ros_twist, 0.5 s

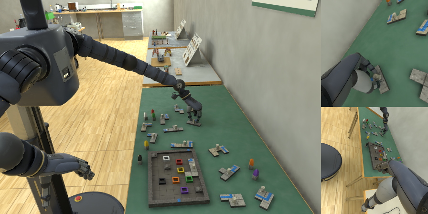R 250 -452 272, 1 0 -100, 50 86 0, 96, tips 15 -12 123, 21 106 124, 4 106 125, -13 107 122, -28 104 102. L 677 295 31, 0 0 -100, -88 47 0, 9, tips 15 -30 125, 15 -65 126, 6 -43 74, -10 -40 66, -21 -40 59. Base. Camera 522 -896 732, -3 89 -46, 100 2 -3

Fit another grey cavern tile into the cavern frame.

right_twist: {linear: {x: 0.000, y: 0.000, z: 0.000}, angular: {x: 0.00, y: 0.00, z: 0.00}}
right_gripper: {position: 0.096}
right_thumb: {thumb_x: 0.000, thumb_y: 0.000, thumb_z: 0.000}
right_index: {index_x: 0.000, index_y: 0.000, index_z: 0.000}
right_middle: {middle_x: 0.000, middle_y: 0.000, middle_z: 0.000}
right_ring: {ring_x: 0.000, ring_y: 0.000, ring_z: 0.000}
right_little: {little_x: 0.000, little_y: 0.000, little_z: 0.000}
left_twist: {linear: {x: 0.000, y: 0.000, z: -0.003}, angular: {x: 0.00, y: 0.00, z: 0.00}}
left_gripper: {position: 0.001}
left_thumb: {thumb_x: 0.000, thumb_y: -0.012, thumb_z: 0.000}
left_index: {index_x: 0.003, index_y: 0.018, index_z: -0.001}
left_middle: {middle_x: 0.000, middle_y: 0.000, middle_z: 0.000}
left_ring: {ring_x: 0.000, ring_y: 0.000, ring_z: 0.000}
left_little: {little_x: 0.000, little_y: 0.000, little_z: 0.000}
cmd_vel: {linear: {x: 0.000, y: 0.000}, angular: {z: 0.000}}
